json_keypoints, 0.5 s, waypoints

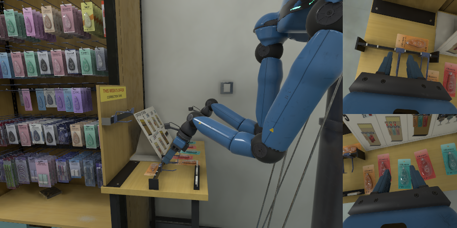R 446 -401 117, 57 0 -82, 0 -100 0, 52. L 534 -96 80, 57 1 -82, 0 -100 -1, 40. Base. Camera 384 719 410, 15 -98 -14, -99 -15 -2
{"right": {"points": [376.7, -401.3, 215.0, 445.5, -365.2, 116.7, 445.6, -437.1, 116.7]}, "left": {"points": [465.0, -97.1, 178.5, 534.0, -126.4, 80.1, 534.0, -66.4, 80.5]}, "base": [0.0, 0.0, 0.000]}

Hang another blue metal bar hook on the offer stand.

{"right": {"points": [377.0, -401.8, 216.3, 445.0, -365.1, 117.7, 445.7, -437.0, 117.6]}, "left": {"points": [466.8, -95.9, 163.1, 535.4, -118.0, 64.7, 535.4, -73.9, 64.6]}}
